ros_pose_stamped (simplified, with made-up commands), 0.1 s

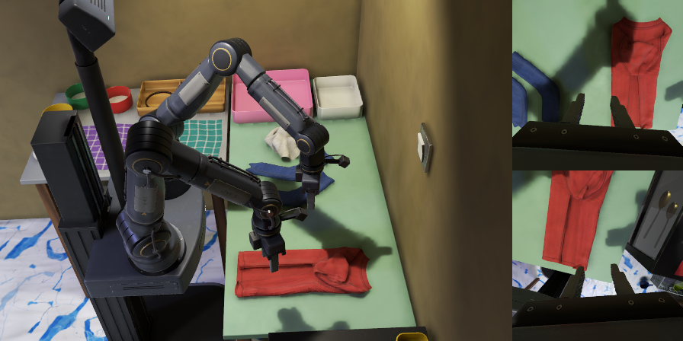R 372 -230 192, 0 0 -100, 35 -94 0, 44. L 499 -8 181, 0 -1 -100, -17 -99 1, 44. Base. Camera 391 -1149 1368, -3 73 -68, 100 -2 -6
right_pose: {position: {x: 0.3718, y: -0.2297, z: 0.1924}, orientation: {x: 0.984, y: 0.178, z: 0.002, w: 0.001}}
right_gripper: {position: 0.0444}
left_pose: {position: {x: 0.4994, y: -0.0078, z: 0.1807}, orientation: {x: 0.996, y: -0.084, z: 0.000, w: 0.003}}
left_gripper: {position: 0.0438}
base: {forward: 0.0000, left: 0.0000, turn_left: 0.000}

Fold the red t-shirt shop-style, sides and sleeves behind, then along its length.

right_pose: {position: {x: 0.3747, y: -0.2290, z: 0.1920}, orientation: {x: 0.983, y: 0.185, z: 0.001, w: 0.001}}
left_pose: {position: {x: 0.5009, y: -0.0083, z: 0.1809}, orientation: {x: 0.996, y: -0.092, z: 0.000, w: 0.003}}
base: {forward: 0.0000, left: 0.0001, turn_left: 0.000}
